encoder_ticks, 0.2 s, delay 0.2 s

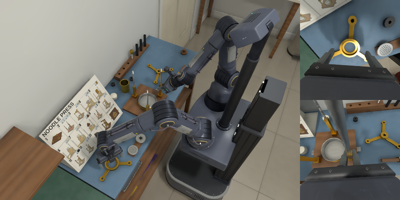R joints -65 27 -16 128 -76 37 112, 384 1 906, 66 0 -75, 0 -100 1, 14. L joints 24 24 -17 89 -10 56 -64, 400 507 850, 0 0 -100, -49 -87 0, 100. Torso joints 429. Base. Camera -28 857 2077, 29 -51 -81, -87 -48 -1
1308,2360,1870,3508,1180,2468,3327,14,2324,2322,1853,3058,1932,2680,1324,100,429,0,0,2048

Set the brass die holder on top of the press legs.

1307,2366,1869,3511,1170,2464,3340,0,2328,2332,1854,3061,1934,2667,1323,100,429,0,0,2048
